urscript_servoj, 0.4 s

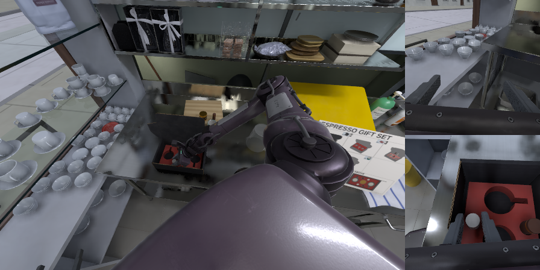R joints 72 60 -122 104 -5 -8 -110, 466 -164 901, 42 49 -77, 76 -65 0, 30. L joints -40 57 -13 94 21 25 -135, 407 373 909, 90 -33 -29, -35 -94 -4, 110. Torso joints 873. Base. Head -42 52. Camera 110 -50 1577, 46 -41 -79, -67 -74 0
servoj([1.2607, 1.0429, -2.1264, 1.8205, -0.0943, -0.1446, -1.9277]) # right
rq_move(185) # right
servoj([-0.6983, 0.9900, -0.2321, 1.6342, 0.3593, 0.4307, -2.3534]) # left
rq_move(0) # left
set_torso([0.873])
set_base([0.000, 0.000, 0.0000])
set_head([-0.7328, 0.9079])

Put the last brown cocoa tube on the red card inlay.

servoj([1.3664, 1.1672, -2.0641, 1.9862, -0.2213, -0.2091, -1.8448]) # right
servoj([-0.6994, 0.9902, -0.2317, 1.6346, 0.3600, 0.4311, -2.3534]) # left
set_base([0.000, 0.000, -0.0001])
set_head([-0.7311, 0.9081])
